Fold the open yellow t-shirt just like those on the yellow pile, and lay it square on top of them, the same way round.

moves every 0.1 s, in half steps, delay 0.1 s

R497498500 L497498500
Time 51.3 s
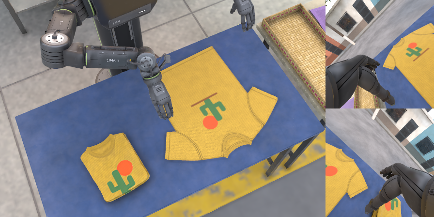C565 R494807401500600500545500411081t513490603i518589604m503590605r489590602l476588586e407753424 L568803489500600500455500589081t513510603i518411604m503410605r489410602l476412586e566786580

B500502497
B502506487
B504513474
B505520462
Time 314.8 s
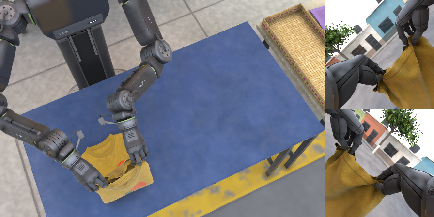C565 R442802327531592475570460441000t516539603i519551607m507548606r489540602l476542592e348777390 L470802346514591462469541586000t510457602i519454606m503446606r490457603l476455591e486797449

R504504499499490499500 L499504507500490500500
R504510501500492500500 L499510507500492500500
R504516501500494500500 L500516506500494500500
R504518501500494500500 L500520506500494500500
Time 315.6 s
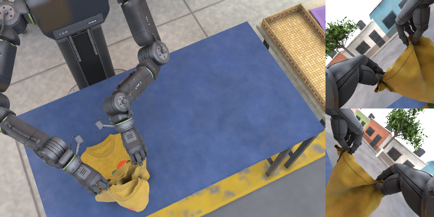C565 R444806326533591477575460447000t516539603i519551607m507548606r489540602l476542592e349778390 L469806347517591463462541583000t510457602i519454606m503446606r490457603l476455591e484799449

L501500504
hold
hold
hold
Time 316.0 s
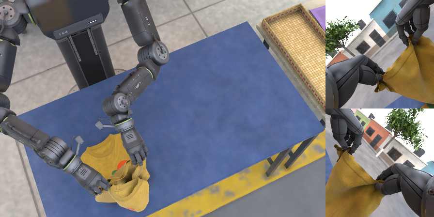C565 R444807326533591477575460447000t516539603i519551607m507548606r489540602l476542592e350778390 L469807348517591463461540583000t510457602i519454606m503446606r490457603l476455591e484800449

hold
R508492506 L508492503
R517486506 L517486506
R530476510 L530476507
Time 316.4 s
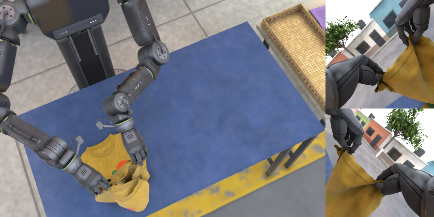C565 R444806327533591477575460447000t516539603i519551607m507548606r489540602l476542592e350778390 L470806348517591463461540583000t510457602i519454606m503446606r490457603l476455591e484800449

R540470512 L541470510
R554466515 L554466515
R564468516 L565468517e544484513
R571476520 L572476519e554480520
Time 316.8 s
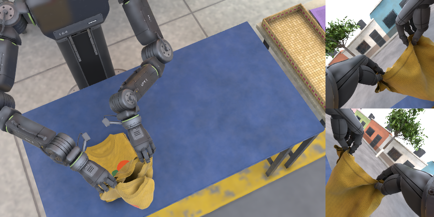C565 R451802328533591477575460447000t516539603i519551607m507548606r489540602l476542592e355776389 L477802349517591463461540583000t510457602i519454606m503446606r490457603l476455591e488798450

R575484522 L575486522e552484524
R578494525 L576496523e548492529
R578500525 L579500523
R579504526e575492508 L579504523
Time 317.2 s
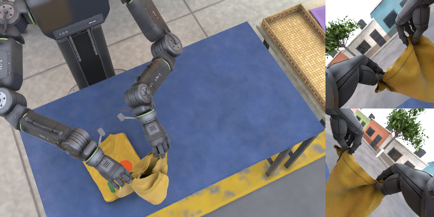C565 R464800331533592477575460447000t516539603i519551607m507548606r489540602l476542592e365775389 L490800352517591463461540583000t510457602i519454606m503446606r490457603l476455591e496796454

R579506526 L579506526
R578506527 L578508527
R575508530 L578510530
R572508533 L573510532
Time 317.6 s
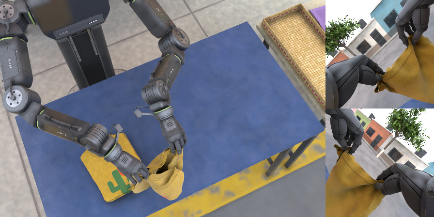C565 R478801335533592477575460447000t516539603i519551607m507548606r489540602l476542592e377774390 L503801356517591463461540583000t510457602i519454606m503446606r490457603l476455591e503796460

R570512534 L570512534
R566516536500498500500 L568516534
R565522537 L566522536
R562528537500500503500 L563528536
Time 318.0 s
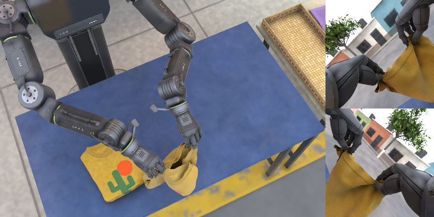C565 R490804340533592478575460447000t516539603i519551607m507548606r489540602l476542592e389774394 L516804361517591463461540583000t510457602i519454606m503446606r490457603l476455591e509797467

R559534537e572496539 L561534536503500500500
R551536534e566492536 L554534531
R544532530500500500500e561490536 L544534527
R531524523 L532526521
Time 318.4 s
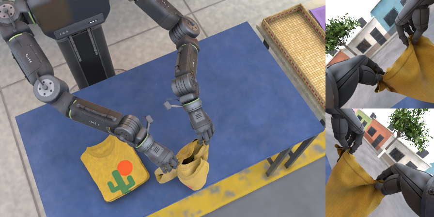C565 R501810345532592478576461447000t516539603i519551607m507548606r489540602l476542592e400774400 L527810366517592464461539583000t510457602i519454606m503446606r490457603l476455591e513798474

R521518519 L523520517
R506516520501502501500 L508516517501500501500
R493518527 L496518521501502501500e507502518
R481526535503504503500 L486526531504504501500
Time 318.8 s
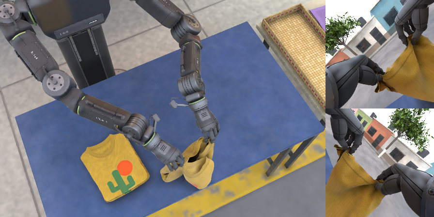C565 R505814348532592478576462447000t516539603i519551607m507548606r489540602l476542592e407774404 L531814369516592465461539584000t510457602i519454606m503446606r490457603l476455591e515799478

R473534546503504503500 L480534542504504501500
R467542561504506504500 L471544554506506503500
R461550572504506507500 L468552565506506503500
R458552577504508507500e452536486 L463556570508508503500
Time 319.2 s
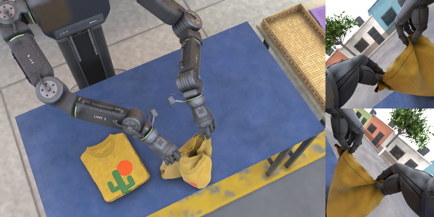C565 R501820356529593479575464444000t516539603i519551607m507548606r489540602l476542592e400778401 L527820377514593467463536586000t510457602i519454606m503446606r490457603l476455591e516801485

R456554580507508507500 L461556572510508504500
R454554582507508507500 L458554572511508503500
R453554580508506509500 L457552573511508503500
R453552580507506510500 L457552573513508504500
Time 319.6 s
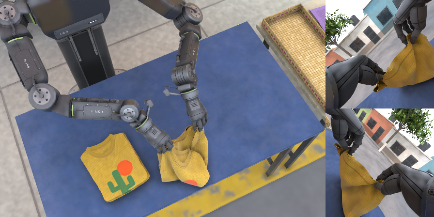C565 R494829369524595480573469439000t516539603i519551607m507548606r489540602l476542592e392785398 L521830389511595471466531589000t510457602i519454606m503446606r490457603l476455591e518804496

R451552579507506510500 L457554573511508506500
R454554579508506509500e476534507 L458556572511508506500e505496554
R454558576508506509500 L457558570510508504500
R456560575508506509500 L458560569511506503500
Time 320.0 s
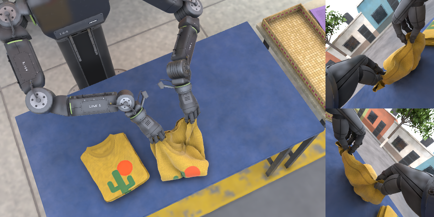C565 R486839383519597484572475436000t516539603i519551607m507548606r489540602l476542592e386792399 L514840401508597476470525592000t510457602i519454606m503446606r490457603l476455591e518805507

R456562575508506509500 L459560566511506503500
R457562573508506509500 L461562566511506503500
R457564573508506509500e487538521 L460564565511506503500
R458566572508504509500e490536521 L460566565511504503500
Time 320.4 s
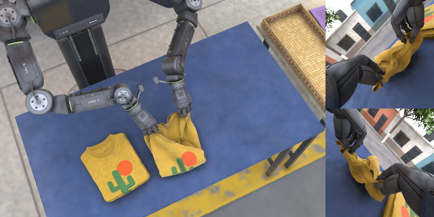C565 R479849396514598488571482432000t516539603i519551607m507548606r489540602l476542592e382799402 L508850413505598482473519594000t510457602i519454606m503446606r490457603l476455591e518805515

R458566569507504510500e490534521 L461564563511504503500
R463562562507502510500 L464558558511502503500
R467552552507500507500 L470550549508500503500
R476542538506500506500 L474538537508500503500
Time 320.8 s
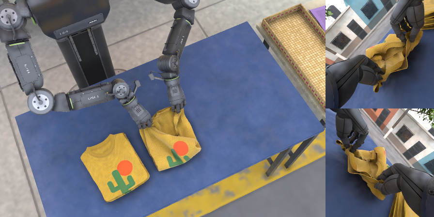C565 R473861407508599492570488430000t516539603i519551607m507548606r489540602l476542592e380805406 L502861423503599488474512596000t510457602i519454606m503446606r490457603l476455591e516806522

R480532528506500506500 L481528527
R489518517 L487516515
R493508510
hold
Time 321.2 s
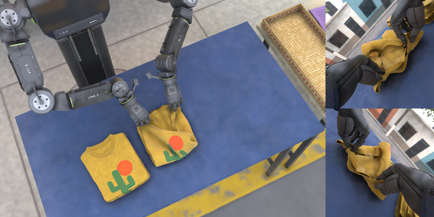C565 R470866412506600494571492430000t516539603i519551607m507548606r489540602l476542592e379809408 L499866428502600491474509596000t510457602i519454606m503446606r490457603l476455591e515807524

hold
hold
L499498501
hold
R497498500 L497498500
R496498499
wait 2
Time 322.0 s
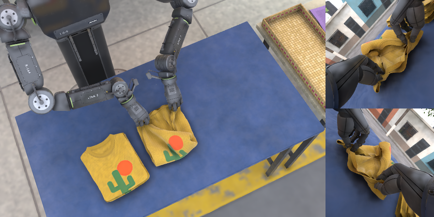C565 R470866412506600494571492430000t516539603i519551607m507548606r489540602l476542592e379809408 L499866428502600491474509596000t510457602i519454606m503446606r490457603l476455591e514807524

hold
hold
L497500500
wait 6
L497498506503500500500t508470479i497523488m500512495r500498500l500499501
L494500508t505488492i498509495m500505497r500492500l499492501
L493500513t503515502i499490499m500495499r500485501l500485501
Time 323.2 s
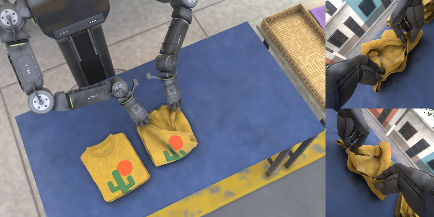C565 R470866411506600494571492430000t516539603i519551607m507548606r489540602l476542592e379809408 L499866428502600492474508596000t509457602i519454606m503446606r490456602l476455592e514807524

L491502514503500500500t503527503i499484499m501491500r500482500l501482500
L491500514t504530503i500482499m501491500r500488499
L491500514504500501500i500488500r500492499l501493499
L491500514504500501500t500507500i500496500m500498500
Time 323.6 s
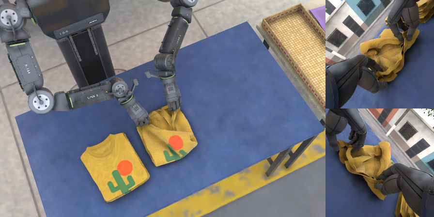C565 R470866411506600494571492430000t516539603i519551607m507548606r489540602l476542592e379809408 L498867430502600493474507596033t513482604i518438605m503437605r489439602l477436592e514807525

L491502514504500501500t500500501r500498500
L491502514504500501500t500498500m500501500
L491500514
L490492518
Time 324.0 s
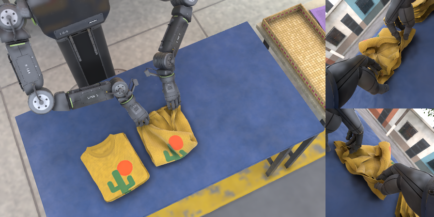C565 R470866411506600494571492430000t516539603i519551607m507548606r489540602l476542592e379809408 L497867433501600496474504596037t513485605i518436605m503436605r489436602l477435592e515806526

L490480518
L496452510499500499500
L503426500
L509408492496500499500
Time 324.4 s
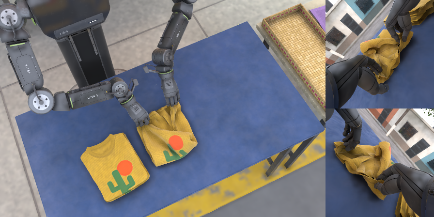C565 R470866411506600494571492430000t516539603i519551607m507548606r489540602l476542592e379809408 L496863435501600496474504596036t513485604i518436605m503437605r489436602l477435592e516804528

L511404486496500499500
L520414472494500497500e527464482
L529428455496500499500e521478468
L539440442496500499500
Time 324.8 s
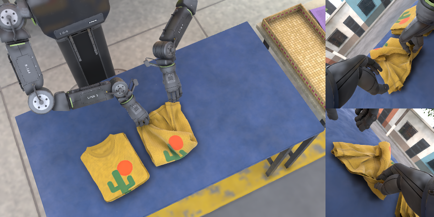C565 R470866411506600494571492430000t516539603i519551607m507548606r489540602l476542592e379809408 L499847431502600493474507596036t513485604i518436605m503437605r489436602l477435592e520798527

L541444437496500499500
L541444437496500499500
L536446439496500499500
L524462459
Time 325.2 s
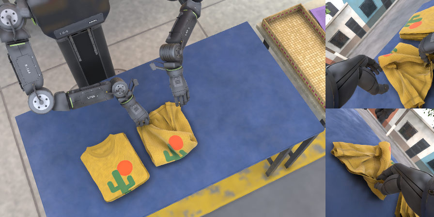C565 R470866411506600494571492430000t516539603i519551607m507548606r489540602l476542592e379809408 L506838420502600491474509596036t513485604i518436605m503437605r489436602l477435592e523796520

L511478477
hold
hold
hold
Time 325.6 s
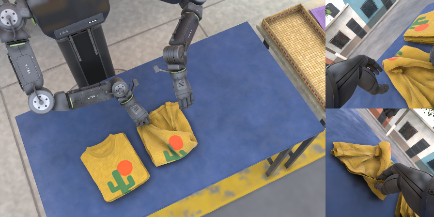C565 R470866411506600494571492430000t516539603i519551607m507548606r489540602l476542592e379809408 L509834416503600490474510596036t513485604i518436605m503437605r489436602l477435592e523797515

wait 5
L500502497499504499500
L500508492497510500500
L503514483497516500500
L503520477497522500500
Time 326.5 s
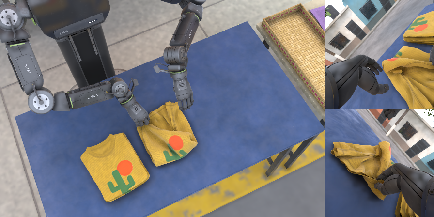C565 R470866411506600494571492430000t516539603i519551607m507548606r489540602l476542592e379809408 L509835415503599489477511597036t513485604i518436605m503437605r489436602l477435592e523797515

L504526470499530499500
L507530465497536500500
L509532460497538500500
L509534460497538500500
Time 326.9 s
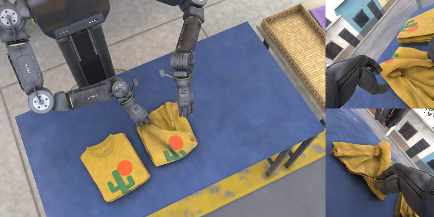C565 R470866411506600494571492430000t516539603i519551607m507548606r489540602l476542592e379809408 L510840410500599488495512599036t513485604i518436605m503437605r489436602l477435592e523797512

L507530462497534500500
L506524466496530499500
L504518476496524499500
L503512483497518500500
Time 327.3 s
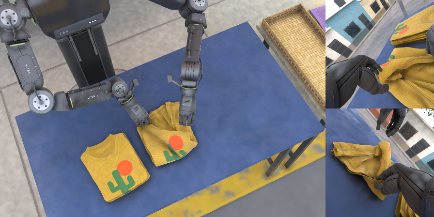C565 R470866411506600494571492430000t516539603i519551607m507548606r489540602l476542592e379809408 L512846403498599487514513598036t513485604i518436605m503437605r489436602l477435592e523798506

L500508492
L499502496
hold
hold
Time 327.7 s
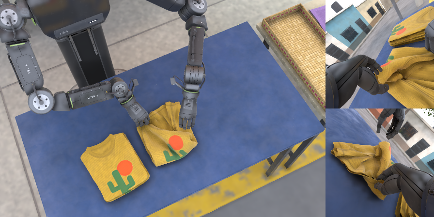C565 R470866411506600494571492430000t516539603i519551607m507548606r489540602l476542592e379809408 L512847401497599486520514597036t513485604i518436605m503437605r489436602l477435592e522798504

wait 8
L496516507504506499500t500496500i500504500m500504500r500504500l500503500
L496532513509510497500t500490499m500502500
L494546517511514497500t500499500i500501500r500502500l500502500
L493546516511514497500t500495499i500502500m500502500r500501500l500501500
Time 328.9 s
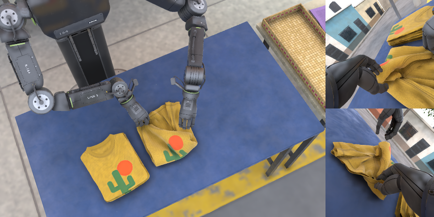C565 R470866411506600494571492430000t516539603i519551607m507548606r489540602l476542592e379809408 L512849402497599488523512597030t513481604i518439605m503439605r489439602l477437592e522799503

L493542510509512497500t501484495i500509498m500506498
L494536503506510497500t500498500i500501500m500501500
L494530494506508497500t500506502
L494528491506506497500t499511503
